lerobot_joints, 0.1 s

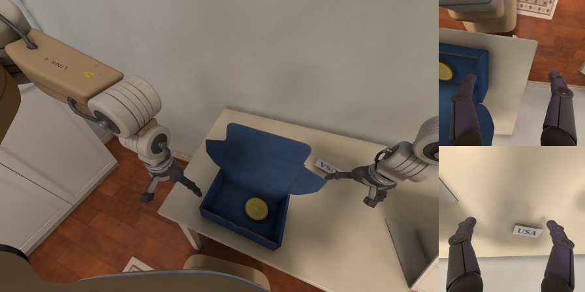R joints 103 43 -121 101 -63 -14 77, 470 -358 866, 27 -12 -96, 36 93 -2, 126, tips 0 -73 146, 0 72 146. L joints 112 26 -113 134 -68 0 105, 314 199 921, 7 0 -100, 0 100 0, 126, tips 0 75 146, 0 -74 147. Torso joints 503. Base. Camera 120 16 1371, 65 15 -75, 22 -98 -1
{"right_j1.pos": 102.8, "right_j2.pos": 42.8, "right_j3.pos": -121.3, "right_j4.pos": 100.9, "right_j5.pos": -62.6, "right_j6.pos": -13.7, "right_j7.pos": 77.4, "right_grip.pos": 100, "right_thumb_x.pos": 0.0, "right_thumb_y.pos": -73.3, "right_thumb_z.pos": 146.2, "right_index_x.pos": 0.0, "right_index_y.pos": 72.4, "right_index_z.pos": 146.5, "left_j1.pos": 112.4, "left_j2.pos": 26.1, "left_j3.pos": -113.3, "left_j4.pos": 134.0, "left_j5.pos": -68.5, "left_j6.pos": -0.4, "left_j7.pos": 105.0, "left_grip.pos": 100, "left_thumb_x.pos": 0.0, "left_thumb_y.pos": 75.1, "left_thumb_z.pos": 146.2, "left_index_x.pos": 0.0, "left_index_y.pos": -74.3, "left_index_z.pos": 146.6, "t1.pos": 502.8, "forward.pos": 0.0, "left.pos": 0.0, "turn_left.pos": 0.0}

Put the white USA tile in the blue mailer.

{"right_j1.pos": 101.1, "right_j2.pos": 33.8, "right_j3.pos": -121.7, "right_j4.pos": 85.3, "right_j5.pos": -60.5, "right_j6.pos": -8.8, "right_j7.pos": 77.6, "right_grip.pos": 100, "right_thumb_x.pos": 0.0, "right_thumb_y.pos": -73.0, "right_thumb_z.pos": 146.4, "right_index_x.pos": 0.0, "right_index_y.pos": 72.3, "right_index_z.pos": 146.5, "left_j1.pos": 112.8, "left_j2.pos": 26.2, "left_j3.pos": -113.2, "left_j4.pos": 134.2, "left_j5.pos": -68.6, "left_j6.pos": 0.0, "left_j7.pos": 105.1, "left_grip.pos": 100, "left_thumb_x.pos": 0.0, "left_thumb_y.pos": 75.2, "left_thumb_z.pos": 146.4, "left_index_x.pos": 0.0, "left_index_y.pos": -74.2, "left_index_z.pos": 146.7, "t1.pos": 500.9, "forward.pos": -0.2, "left.pos": 0.2, "turn_left.pos": 0.0}
